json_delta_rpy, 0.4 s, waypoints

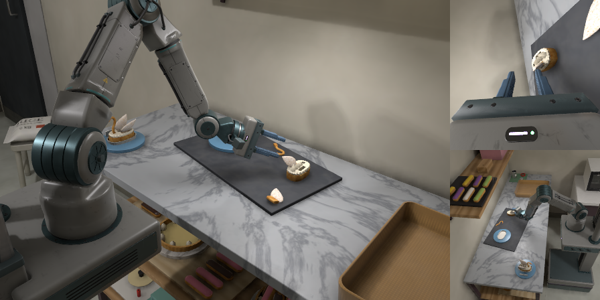R 615 -128 932, 69 -63 -35, -38 10 -92, 39. Base. Camera -248 -661 1454, 67 57 -47, 66 -75 2

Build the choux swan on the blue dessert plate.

{"arm": {"position": {"x": 6.8, "y": -6.4, "z": 10.8}, "rotation": {"roll": 22.7, "pitch": -7.7, "yaw": -11.9}}, "base": {"forward": -0.1, "left": 0.0, "turn_left": 0.0}}
